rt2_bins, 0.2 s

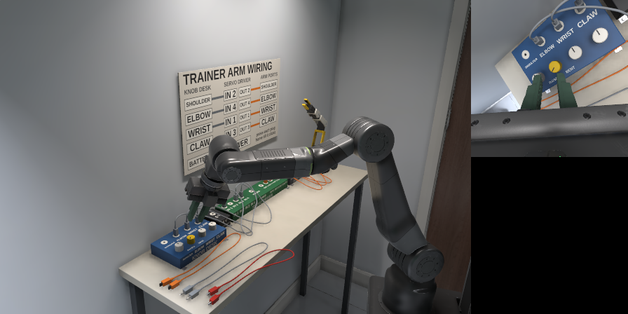R 669 236 947, 41 -1 -91, -71 -63 -31, 21. Base. Camera 247 1079 1463, 32 -89 -34, -94 -33 -1

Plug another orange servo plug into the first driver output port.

0 129 142 125 150 140 111 207 128 128 128
